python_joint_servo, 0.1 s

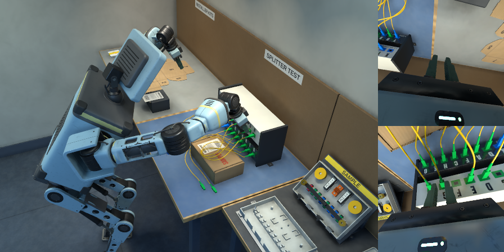R joints 140 10 -98 56 -87 69 -150, 730 -44 178, 46 17 -87, -32 95 1, 19. L joints 155 75 -81 114 -85 109 -125, 449 417 275, 37 11 -92, -29 96 0, 19. Torso joints 301. Base. Camera 391 -1278 1149, 5 79 -61, 100 -6 0
right.servo_j([2.446, 0.170, -1.706, 0.986, -1.527, 1.199, -2.623])
right.gripper.move(0.019)
left.servo_j([2.698, 1.309, -1.412, 1.997, -1.491, 1.903, -2.178])
left.gripper.move(0.019)
torso.move(0.301)
base.move(0.000, 0.000, 0.000)

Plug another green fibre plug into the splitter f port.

right.servo_j([2.507, 0.244, -1.728, 1.131, -1.541, 1.265, -2.437])
left.servo_j([2.698, 1.308, -1.412, 1.998, -1.491, 1.903, -2.177])
